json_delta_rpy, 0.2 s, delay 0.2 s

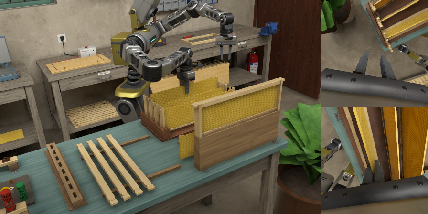R 337 -169 165, 0 0 -100, 71 -70 0, 3. L 525 24 302, 0 0 -100, -100 -9 0, 30. Base. Camera 682 -1690 801, -28 86 -42, 96 28 -6

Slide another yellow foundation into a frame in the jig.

{"right": {"position": {"x": -0.2, "y": -0.1, "z": -14.3}, "grip": 0.00}}
